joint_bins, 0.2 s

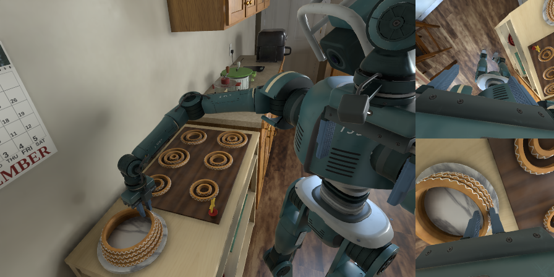R joints 84 41 -105 66 -86 71 82, 556 -321 72, -1 0 -100, -85 -53 1, 22. L joints 152 45 -99 120 -35 99 -104, 245 154 470, 0 0 -100, 0 -100 0, 110. Torso joints 497. Base. Camera 552 310 715, -33 -78 -53, -90 43 -7

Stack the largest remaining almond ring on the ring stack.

129 129 128 129 128 129 128 70 128 128 128 128 128 128 128 255 128 128 128 128
